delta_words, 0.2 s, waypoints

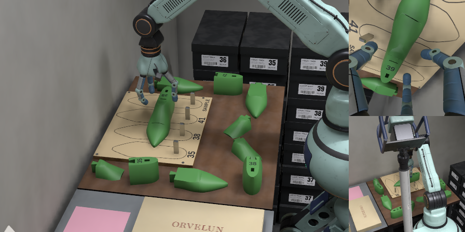R -102 955 1545, 1 100 0, -96 1 27, 77, tips 0 -66 147, 32 19 148, -32 19 148. Base. Camera 1858, -2 56 83, 100 4 0

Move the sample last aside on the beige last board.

R down 6 close 2t500500500i499499499m501499499 B500500500
